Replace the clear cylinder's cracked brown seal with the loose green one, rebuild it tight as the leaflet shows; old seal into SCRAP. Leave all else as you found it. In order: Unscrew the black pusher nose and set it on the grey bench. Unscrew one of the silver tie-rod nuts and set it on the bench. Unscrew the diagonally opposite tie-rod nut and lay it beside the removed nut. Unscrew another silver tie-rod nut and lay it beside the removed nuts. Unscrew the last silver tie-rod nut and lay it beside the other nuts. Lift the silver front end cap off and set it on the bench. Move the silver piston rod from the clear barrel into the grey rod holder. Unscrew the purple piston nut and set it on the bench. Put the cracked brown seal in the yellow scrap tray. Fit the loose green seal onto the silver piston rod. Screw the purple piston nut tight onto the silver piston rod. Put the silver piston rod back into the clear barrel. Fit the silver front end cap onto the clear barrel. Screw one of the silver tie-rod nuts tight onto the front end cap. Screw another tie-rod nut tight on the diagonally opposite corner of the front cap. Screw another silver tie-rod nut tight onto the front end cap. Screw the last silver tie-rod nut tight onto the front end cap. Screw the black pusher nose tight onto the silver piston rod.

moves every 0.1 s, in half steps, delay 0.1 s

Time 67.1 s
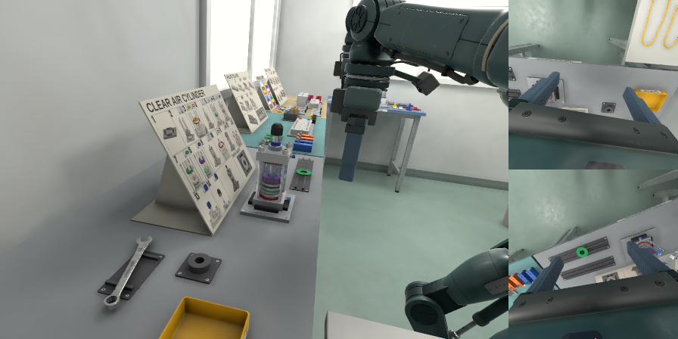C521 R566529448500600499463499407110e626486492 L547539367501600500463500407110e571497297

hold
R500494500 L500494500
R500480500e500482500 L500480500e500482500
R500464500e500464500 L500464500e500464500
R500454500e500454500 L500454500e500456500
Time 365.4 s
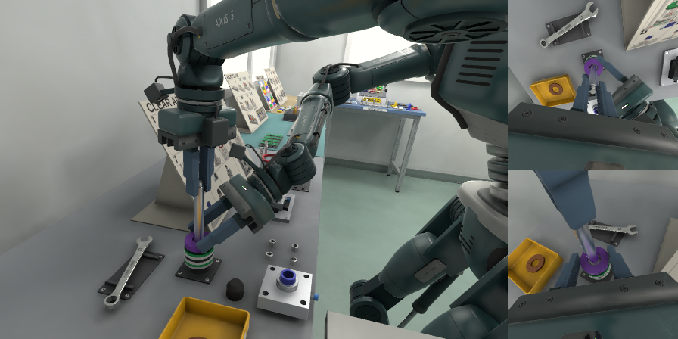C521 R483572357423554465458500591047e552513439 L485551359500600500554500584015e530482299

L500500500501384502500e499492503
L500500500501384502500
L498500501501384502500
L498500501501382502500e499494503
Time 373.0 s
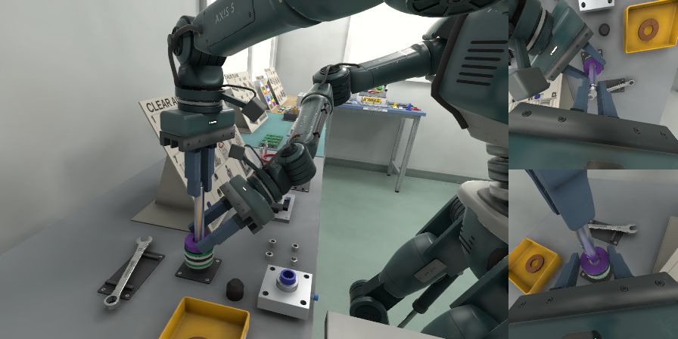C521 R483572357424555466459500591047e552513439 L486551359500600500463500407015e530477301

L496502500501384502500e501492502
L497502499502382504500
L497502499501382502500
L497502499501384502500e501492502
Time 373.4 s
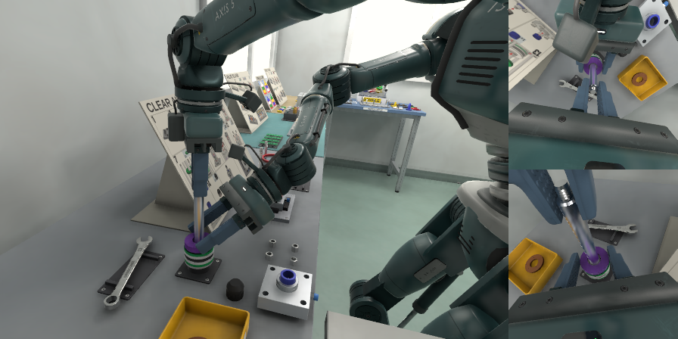C521 R483572357424555466459500591047e552513439 L486551359500600500549500413015e530476301

L497502499501382502500
L497502499501382502500e502486504
L497502499502384504500
L497500499502382504500
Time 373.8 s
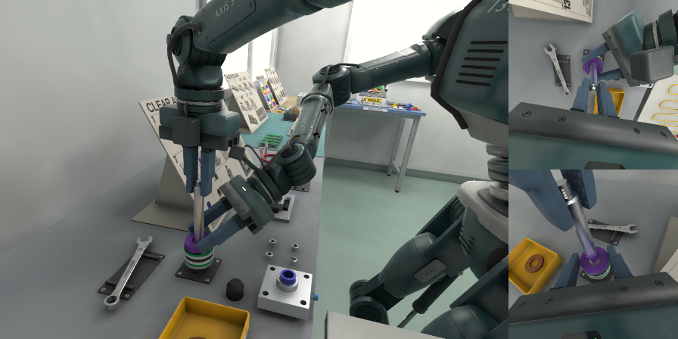C521 R483572357423555466459500591047e552513439 L485551359500600500600500495015e530474302

L497500499501408502510e501490502
L497500499501456502500
hold
L500502500
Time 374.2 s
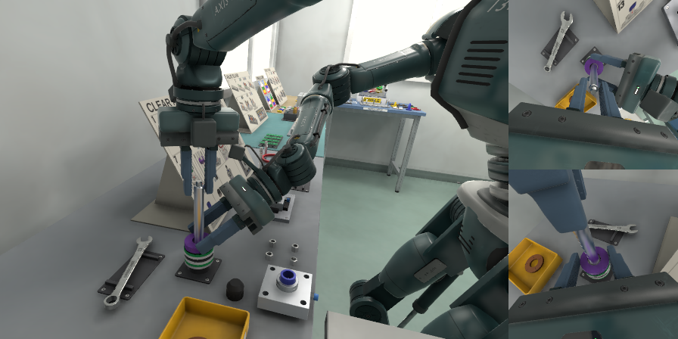C521 R483573357423554466459500591047e552513439 L485551359500600500593500536025e530472303

L500502500500528500500
L500500500499574498500
L500500500499606498500e499508498
L500502500500616500500
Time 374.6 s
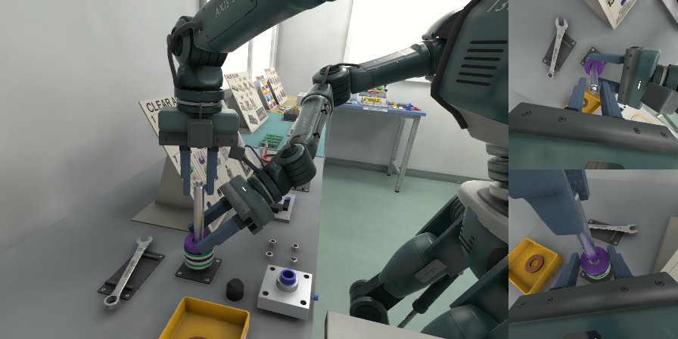C521 R483573357423554466459500591047e552513439 L485551359500600500600500500025e530474302

L500502500500618500500
L500502500497618499500e501506497
L500500500497616499500
L500500500499616498500
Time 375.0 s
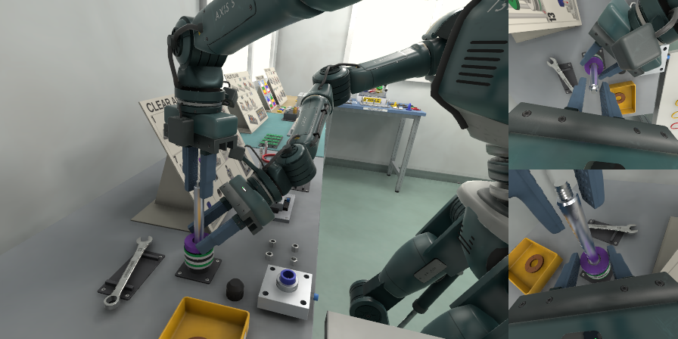C521 R483573357423555466459500591047e552513439 L485551359499600500562500422025e530476301

L499502498499616498500e501504497
L499502498499618498500
L498500501499618498500
L500500500499618498500e499510498
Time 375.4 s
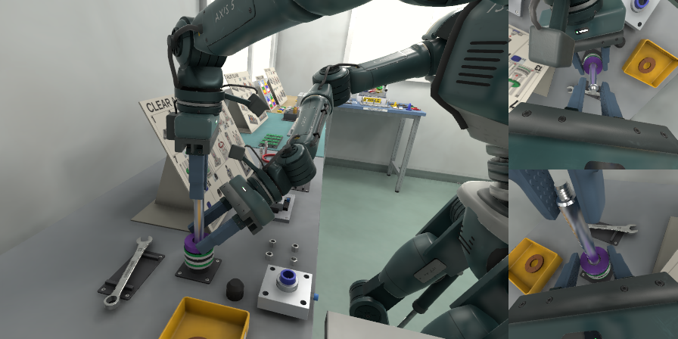C521 R483573357423554466459500591047e552513439 L485551359500600500478500402025e530478301

L500500500500616500500
L500502500498616501500e498504501
L500502500497618499500
L498500501499616498500
